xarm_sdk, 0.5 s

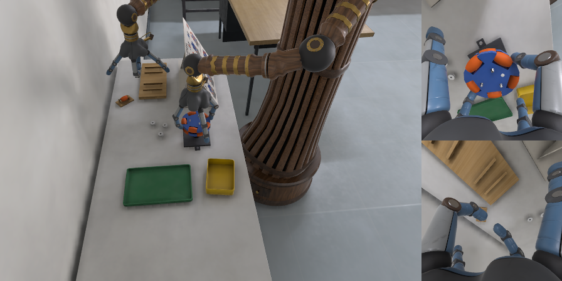R 639 -505 152, 0 0 -100, 65 76 0, 26, tips 0 -26 159, 138 0 164, 0 19 157, -138 0 164. L 639 -115 101, 0 0 -100, -92 39 0, 116, tips 0 68 178, 129 0 171, -1 -68 178, -118 0 176. Base. Camera 1257 544 991, -49 -45 -75, -69 72 2
right.set_servo_cartesian([638.8, -505.2, 152.0, 179.8, 0.0, 139.3])
right.set_gripper_position(111)
right.move_thumb(0.0, -26.0, 158.9)
right.move_index(137.8, -0.2, 164.0)
right.move_middle(0.0, 19.2, 156.7)
right.move_ring(-138.2, 0.3, 164.2)
left.set_servo_cartesian([638.7, -114.5, 100.9, 179.8, 0.1, -112.7])
left.set_gripper_position(506)
left.move_thumb(0.0, 68.1, 178.3)
left.move_index(129.1, 0.0, 171.0)
left.move_middle(-0.5, -67.8, 178.5)
left.move_ring(-117.6, 0.0, 176.2)
base.move(0.0, 0.0, 0.0)

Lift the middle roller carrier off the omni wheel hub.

right.set_servo_cartesian([638.7, -505.2, 152.0, 179.8, 0.0, 139.3])
right.set_gripper_position(184)
right.move_thumb(0.0, -31.0, 162.6)
right.move_index(145.6, -0.2, 157.6)
right.move_middle(0.0, 31.0, 162.8)
right.move_ring(-145.5, 0.3, 157.9)
left.set_servo_cartesian([638.3, -114.4, 110.7, 179.8, 0.1, -112.7])
left.set_gripper_position(441)
left.move_thumb(0.0, 29.4, 167.6)
left.move_index(129.8, 0.0, 170.6)
left.move_middle(-0.3, -12.8, 158.5)
left.move_ring(-116.5, 0.0, 176.6)
base.move(0.2, 0.1, 0.0)
